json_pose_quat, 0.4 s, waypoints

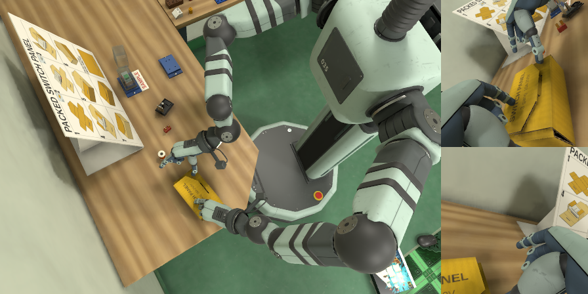R 557 47 61, 37 33 -87, 88 -43 22, 58, tips 16 -8 103, 13 89 104, 5 37 62, -9 34 55. L 501 179 43, 13 -26 -96, -78 57 -26, 49, tips 13 3 104, 13 -80 105, 5 -37 63, -8 -34 55. Base. Camera 568 332 947, -16 -33 -93, -95 31 5
{"right": {"position": [0.557, 0.047, 0.061], "rotation": [0.034, -0.806, -0.533, -0.254], "gripper": 0.058, "thumb": [0.016, -0.008, 0.103], "index": [0.013, 0.089, 0.104], "middle": [0.005, 0.037, 0.062], "ring": [-0.009, 0.034, 0.055]}, "left": {"position": [0.501, 0.179, 0.043], "rotation": [0.002, 0.441, -0.886, 0.147], "gripper": 0.049, "thumb": [0.013, 0.003, 0.104], "index": [0.013, -0.080, 0.105], "middle": [0.005, -0.037, 0.063], "ring": [-0.008, -0.034, 0.055]}, "base": [0.000, 0.000, 0.000]}

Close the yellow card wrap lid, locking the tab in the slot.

{"right": {"position": [0.559, 0.046, 0.058], "rotation": [0.025, -0.805, -0.537, -0.252], "gripper": 0.055, "thumb": [0.006, -0.004, 0.103]}, "left": {"position": [0.494, 0.177, 0.040], "rotation": [0.003, 0.442, -0.885, 0.145], "gripper": 0.047, "index": [0.012, -0.079, 0.105], "middle": [0.005, -0.037, 0.062], "ring": [-0.009, -0.034, 0.054]}}
